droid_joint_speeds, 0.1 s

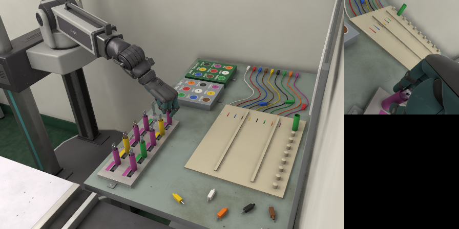R joints 21 84 31 17 -50 -28, 637 -165 869, 1 0 -100, 100 1 1, 16, tips 15 31 122, 23 62 123, 5 61 123, -8 29 64, -17 31 57. Torso joints 619. Base. Camera 1123 -977 1517, -41 71 -57, 89 46 -7

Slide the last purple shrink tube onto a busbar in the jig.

[-0.02, 0.26, -0.002, -0.07, -0.24, 0.11, 0.71, 0.000, -0.033, 0.000, 0.000, 0.043, -0.003, 0.000, 0.043, 0.000, 0.002, -0.002, 0.025, -0.016, 0.009, 0.016, 0.000, 0.000, 0.000, 0.00]
